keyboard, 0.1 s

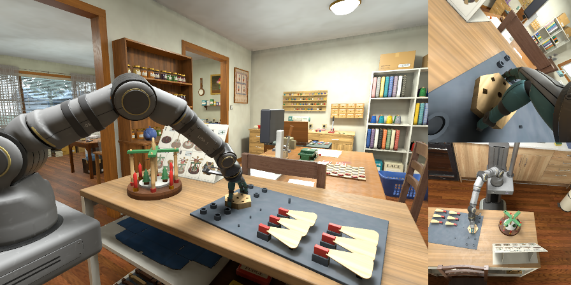R 82 329 750, 2 100 2, 56 -3 83, 81, tips 13 -16 101, 18 96 100, 4 89 105. Base. Camera 1190, 0 16 99, 100 0 0

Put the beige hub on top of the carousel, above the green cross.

> x6 thumb 0 9 1 index 0 -7 2 middle 0 -4 0
